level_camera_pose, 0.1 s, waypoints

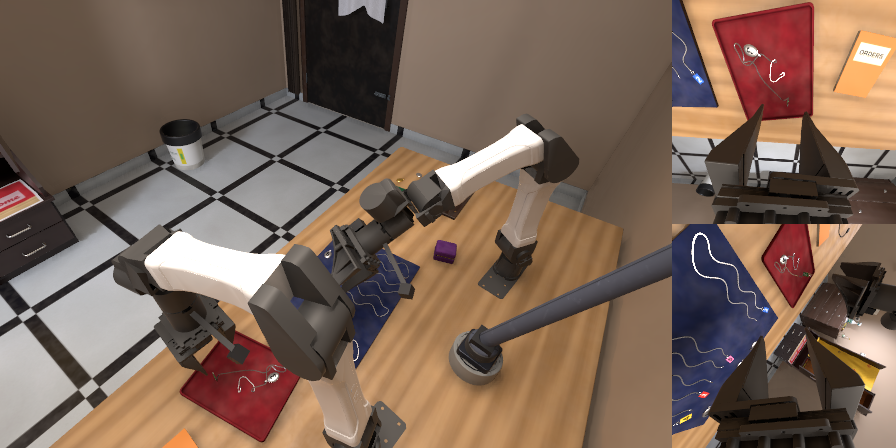R 23 587 439, -75 62 -24, -47 -75 -47, 53. L -198 614 296, 6 100 0, -70 4 -71, 51. Camera 737, 2 68 73, 100 -2 0
R506647360425562476453425453053 L451654324506600500430504429051

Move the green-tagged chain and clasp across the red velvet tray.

done
